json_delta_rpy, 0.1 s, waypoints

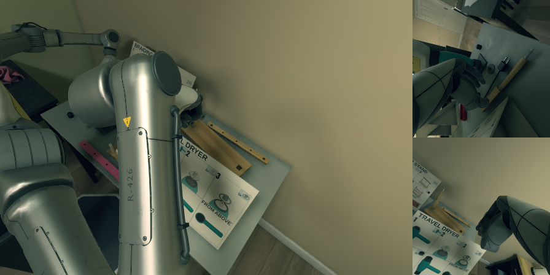R 367 -359 481, 23 -10 -97, 97 2 23, 0, tips 23 48 87, 19 51 134, 6 47 80, -10 43 71. L 546 341 81, 7 -51 -86, 100 2 6, 36, tips 14 -24 134, 25 -77 136, 6 -77 135, -11 -43 72. Base. Camera 121 -585 861, 52 34 -78, 66 -75 11

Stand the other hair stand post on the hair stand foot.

{"right": {"position": {"x": -0.6, "y": -0.8, "z": -0.3}, "rotation": {"roll": 0.0, "pitch": -0.1, "yaw": -0.3}, "thumb": {"thumb_x": 0.4, "thumb_y": 0.2, "thumb_z": 0.3}, "index": {"index_x": -0.1, "index_y": -0.1, "index_z": 0.3}, "middle": {"middle_x": -0.1, "middle_y": -0.1, "middle_z": -0.1}, "ring": {"ring_x": -0.1, "ring_y": -0.2, "ring_z": 0.5}}, "left": {"position": {"x": -3.4, "y": -0.7, "z": -18.2}, "rotation": {"roll": -1.2, "pitch": 3.5, "yaw": 2.2}, "thumb": {"thumb_x": 0.2, "thumb_y": -0.1, "thumb_z": -0.3}, "index": {"index_x": 0.0, "index_y": -0.3, "index_z": 0.2}, "middle": {"middle_x": 0.0, "middle_y": -0.2, "middle_z": 0.1}, "ring": {"ring_x": 0.0, "ring_y": 0.0, "ring_z": 0.1}}}
